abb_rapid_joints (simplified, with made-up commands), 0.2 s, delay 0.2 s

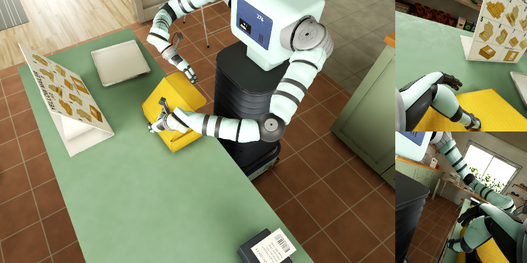R joints 36 46 -35 118 121 -78 0, 329 -60 979, -32 30 -90, 14 95 27, 40, tips 13 13 104, 18 65 106, 4 65 105. L joints 59 36 -58 80 99 -55 90, 531 -8 920, -34 -82 -46, -81 1 59, 73, tips 12 4 104, 18 -82 105, 4 -81 105. Torso joints 286. Base. Camera 763 625 1775, -31 -47 -83, -82 57 -1
T_ROB_R: MoveAbsJ [36.3,46.4,-34.8,118.4,121.0,-78.5,0.5], v10, fine, tool0;
T_ROB_R: g_MoveTo 39.8;
T_ROB_R: Set_thumb [12.9,12.9,104.3];
T_ROB_R: Set_index [17.6,65.2,105.5];
T_ROB_R: Set_middle [3.6,65.4,105.2];
T_ROB_L: MoveAbsJ [59.0,35.6,-58.0,79.7,99.0,-54.6,90.3], v10, fine, tool0;
T_ROB_L: g_MoveTo 73.1;
T_ROB_L: Set_thumb [12.4,4.3,104.4];
T_ROB_L: Set_index [17.8,-81.5,105.0];
T_ROB_L: Set_middle [3.6,-81.2,105.2];
Set_torso [285.8];
Set_base [0.0,0.0,0.0];

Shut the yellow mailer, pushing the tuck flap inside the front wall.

T_ROB_R: MoveAbsJ [41.1,43.5,-37.9,115.7,121.8,-80.6,5.9], v100, fine, tool0;
T_ROB_R: g_MoveTo 39.9;
T_ROB_R: Set_thumb [12.9,12.6,104.3];
T_ROB_R: Set_index [17.6,64.9,105.5];
T_ROB_R: Set_middle [3.6,66.0,105.2];
T_ROB_L: MoveAbsJ [59.0,35.7,-58.0,80.1,98.7,-54.5,90.6], v10, fine, tool0;
T_ROB_L: g_MoveTo 69.9;
T_ROB_L: Set_thumb [10.3,0.8,104.1];
T_ROB_L: Set_index [17.8,-81.6,104.9];
T_ROB_L: Set_middle [3.6,-81.5,105.2];
